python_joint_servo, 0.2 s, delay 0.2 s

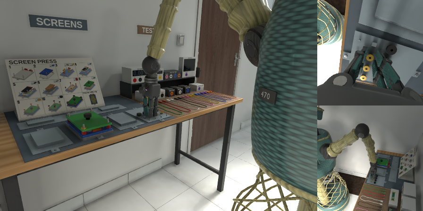R joints 156 39 -31 130 -66 -18 -16, 423 -541 24, 0 0 -100, 58 -82 0, 24. Torso joints 621. Base. Camera 487 412 349, -10 -95 -29, -99 10 3
arm.servo_j([2.721, 0.681, -0.541, 2.275, -1.150, -0.310, -0.284])
arm.gripper.move(0.024)
torso.move(0.621)
base.move(0.000, 0.000, 0.000)

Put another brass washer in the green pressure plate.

arm.servo_j([2.724, 0.682, -0.541, 2.275, -1.148, -0.313, -0.286])
arm.gripper.move(0.012)
